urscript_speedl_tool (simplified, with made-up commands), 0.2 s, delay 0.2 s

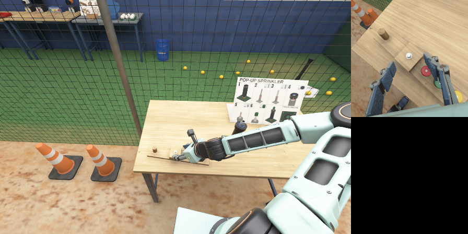R 28 693 390, -41 81 41, 69 -1 72, 72. Base. Camera 778, 0 74 68, 100 0 0

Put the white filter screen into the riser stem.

speedl(in_tool([0.000, 0.000, 0.000, 0.00, 0.00, 0.00]), a=5)
rq_move(121)
set_base([0.000, 0.000, 0.00])
